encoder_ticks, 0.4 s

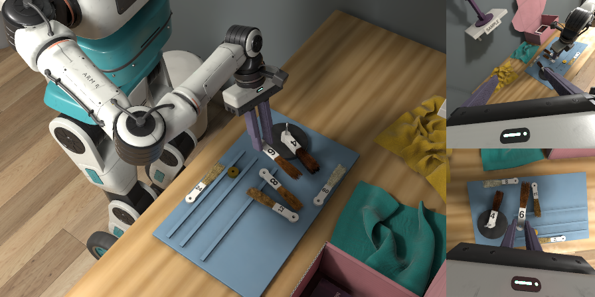R joints 75 20 -86 104 -121 97 104, 466 -63 116, 28 -12 -95, -38 -92 0, 22. L joints 31 57 13 131 -91 92 -8, 438 252 387, 62 -51 -60, -73 -65 -21, 128. Torso joints 384. Camera 728 -759 1041, -29 54 -79, 89 46 0
2905,2274,1072,3230,675,3154,3235,22,2403,2693,2201,3534,1012,3093,1952,128,384

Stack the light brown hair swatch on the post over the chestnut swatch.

2919,2066,1083,2998,672,3178,3293,0,2403,2692,2201,3534,1013,3093,1951,128,384
